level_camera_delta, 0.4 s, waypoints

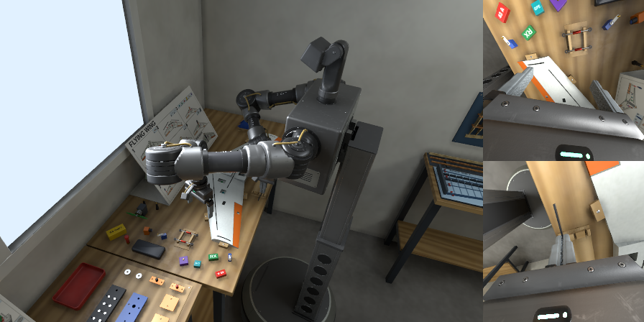R 150 1053 1101, 0 100 0, -92 0 38, 2. L -128 937 868, 0 100 0, -75 0 66, 110. Base. Camera 1116, 3 62 78, 100 -4 0

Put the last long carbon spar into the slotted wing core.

R458483513500554499498 L499500501500500499500
